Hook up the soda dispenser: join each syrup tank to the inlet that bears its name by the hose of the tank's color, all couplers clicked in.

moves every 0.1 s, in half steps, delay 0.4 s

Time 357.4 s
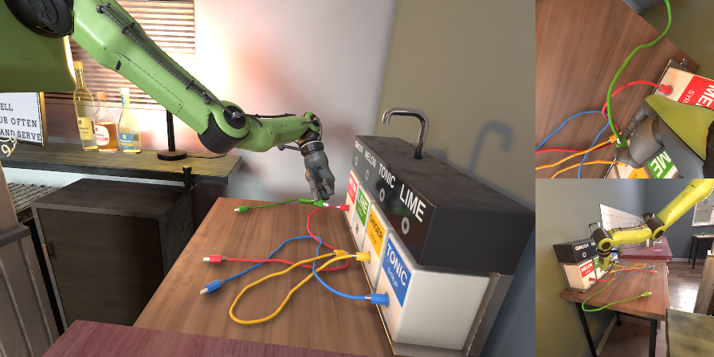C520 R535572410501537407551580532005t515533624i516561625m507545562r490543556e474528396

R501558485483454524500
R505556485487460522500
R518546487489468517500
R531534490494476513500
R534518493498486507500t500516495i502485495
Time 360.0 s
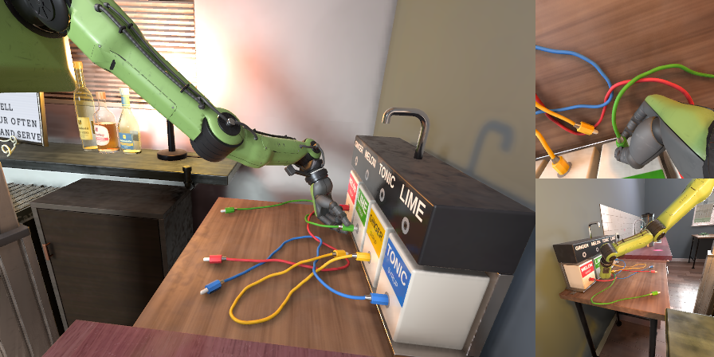C520 R549588404557527422502594534005t515533624i515561625m507545562r490543556e471531392

R516498498i507466482
R523496498
R525494499502500499500
R527494498504500499500
R528496500
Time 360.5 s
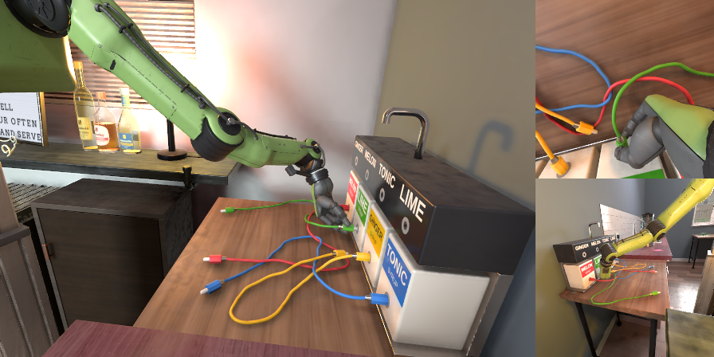C520 R550588404557527422502594534004t516534624i516561625m507545562r490543556e471531392

R528496500504498499500t502534483
R525490499
R520486497499498498500
R519490495
R521494494
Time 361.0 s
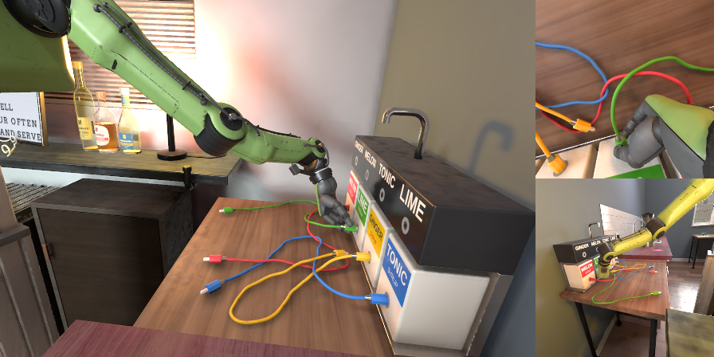C520 R552588405556529422502593536003t518535624i516561625m507545562r490543556e473529395

R522492496502498495500
R520492497
R510496498
R499500498499498498500
R493500498
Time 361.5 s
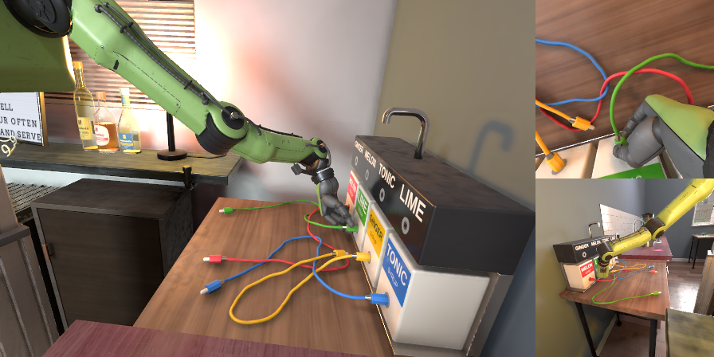C520 R553588404556529422501594535003t519535624i517561625m507545562r490543556e473528396

R490500497497500499500
R491500499
Rt503528487i506472487
Ri505472487
Rt504532485i506469485
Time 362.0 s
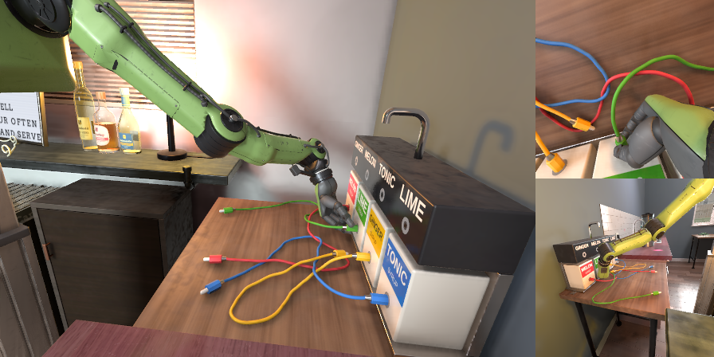C520 R552588404557528423502594535004t517535624i516561625m507545562r490543556e472530393

Rt503526489i505474489
Rt501509497i501491497
Rt500499500i500501500
Rt500498500i500502500
Rt500497500i500503500
Rt500496500i500503500
Rt500491500i500508500m500499505r500498504
